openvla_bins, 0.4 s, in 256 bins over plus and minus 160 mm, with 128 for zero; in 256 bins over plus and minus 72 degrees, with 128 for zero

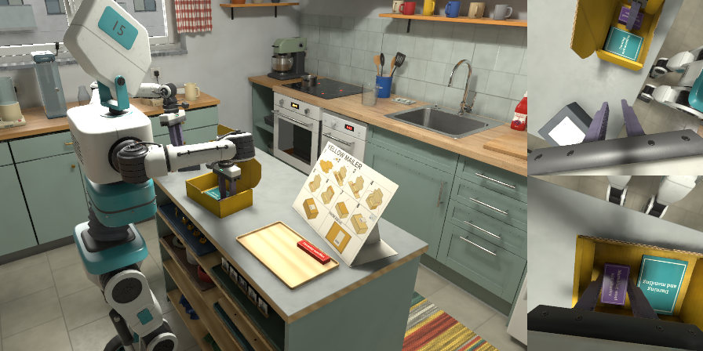R -145 108 1625, 1 90 43, -66 -32 68, 53. L -375 -115 1763, 12 95 30, -38 32 -87, 30. Base. Camera 808, 0 -90 -43

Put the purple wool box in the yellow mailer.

128 129 128 128 128 128 136 128 128 128 128 128 128 59 128 128 128
